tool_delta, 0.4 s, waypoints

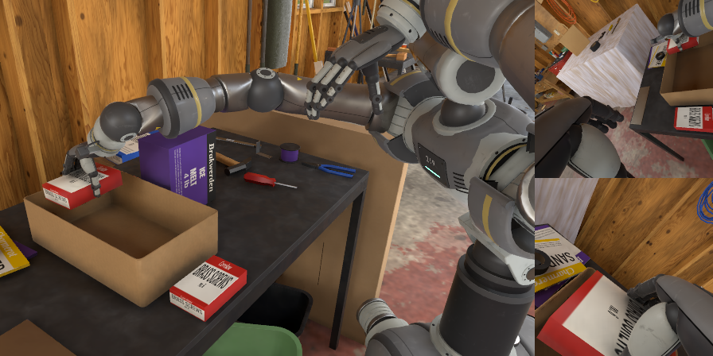R -371 422 794, -14 99 3, -83 -14 54, 81, tips 12 -7 103, 18 89 104, 3 84 106, -10 85 102, -23 86 87. L 116 161 561, 0 100 0, 98 0 22, 81, tips 13 10 103, 18 -89 104, 3 -90 105, -11 -90 102, -24 -88 86. Camera 1366, 2 44 90, 100 -6 0

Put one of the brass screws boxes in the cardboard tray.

R500504532500500500486t498528500i500476504m501483499r501490501l500501500 L500500500
